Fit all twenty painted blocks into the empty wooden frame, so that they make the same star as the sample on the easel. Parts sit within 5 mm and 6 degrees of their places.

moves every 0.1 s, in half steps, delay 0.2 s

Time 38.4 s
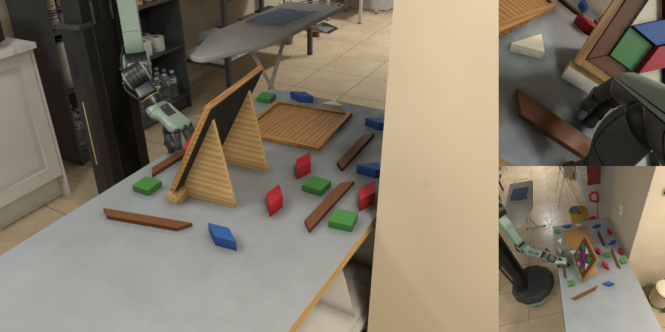C529 R440685606500600500582500443062t519516649i531597650m508596650r487548580e394646702

R500500503t500505500i500495500m500495500
Ri500495500m500495500
R500500500t501505500i500495500m500495500
Rt501504500i500495500m500495500
Rt500504500i500494500m500495500
Rt500504500i500494500m500495500
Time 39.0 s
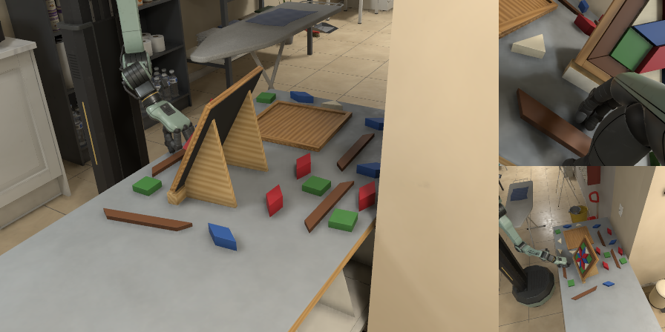C529 R440684607500600500582500443052t519520649i531591650m508591650r487548580e394646702

Rt500504500i500494500m500495500
Rt500505500i500494500m500495500
Rt500505500i500494500m500495500
Rt500505500i500494500m500495500
Rt500505500i500494500m500495500
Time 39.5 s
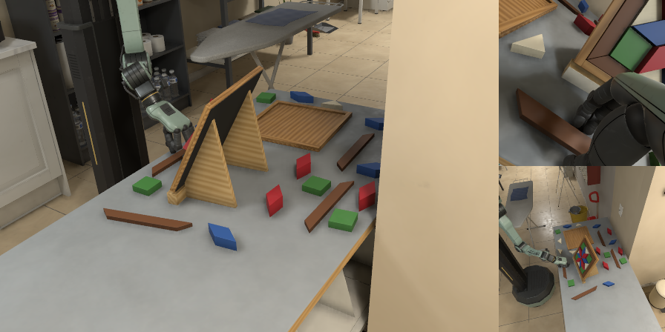C529 R440684606500600500582500443039t519525649i531582650m508583650r487548580e394646702

Rt500506500i500494500m500495500
Rt500506500i500494500m500495500
Rt500501500i499499500m500495500
Rt500505499i499497499m500499499
Rt501511497i499494498m500497498r500500498
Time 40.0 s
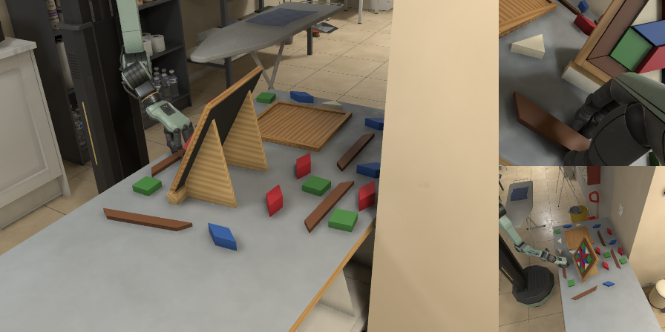C529 R440684606500600500582500443027t519530649i531575651m508576650r487548580e394646702

Rt501517496i499492497m500495497r500500496
R503490505t501518495i499491497m500493497
R510468513500498500500t501518496i498490497r500500496
R525456535500494500500r500500497
R546462566500490500500t502517496r500500497
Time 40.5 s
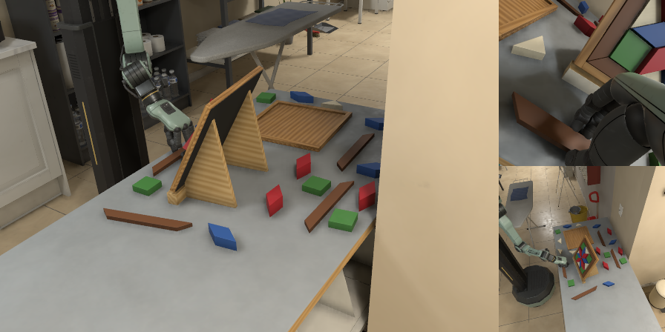C529 R440683607500600500582500443024t519531649i531574650m509575650r487548576e394646702

R560472590500486497500r500500497
R564480604500484497500
R565484605500480497500r500501497
R566486604500476494500
R575488600500468494500t503517496r500501497
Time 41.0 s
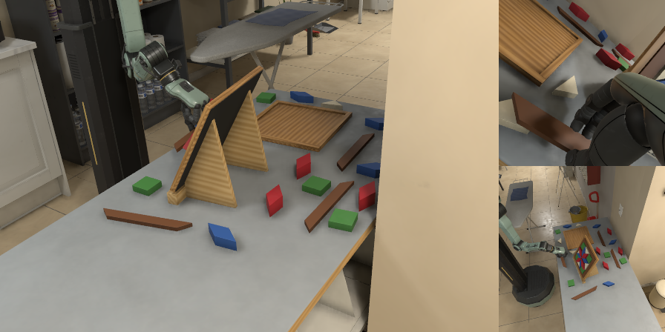C529 R455674629501600498588498453024t519531649i531574650m509575650r487549572e393647712

R584490593501460493500
R595494576501452493500i499491497r500501498
R607496560501446493500
R616498549504440493500r499502499
R619498539504434493500
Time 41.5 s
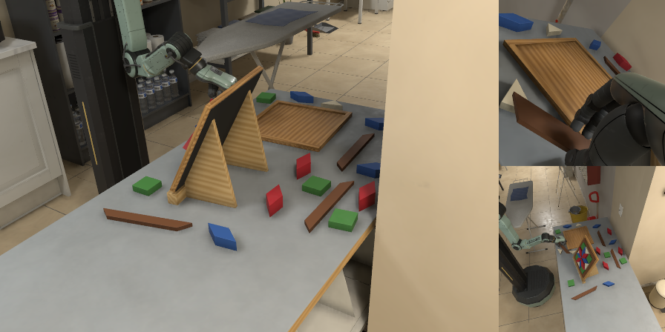C529 R478671653506600498599494488024t519531649i531574650m509575649r487550568e393647717

R616498533504434493500
R610500531504438493500
R603502530504442493500
R593502529504448493500
R586502531502454494500
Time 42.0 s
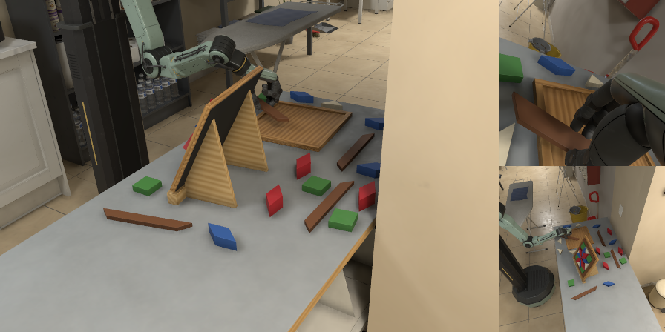C529 R509672664509599505588489545024t519531649i531574650m509575649r486552568e414642698

R579504531504460495500
R570506528503466497500
R563508525503470497500
R559508524501472496500
R553514524501476496500
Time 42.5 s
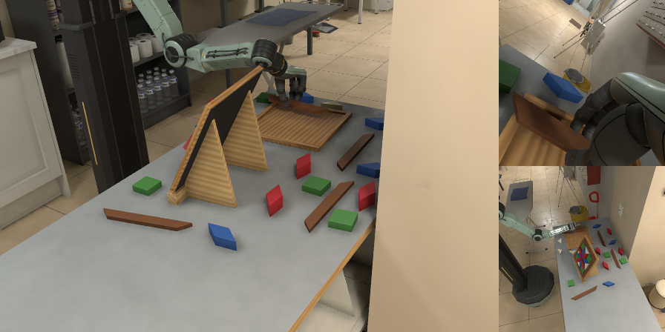C529 R531674673509599511564486576024t519531649i531574650m509575649r486552568e437630688

R544520522501480498500
R526516512
hold
R500498500500500497500
hold
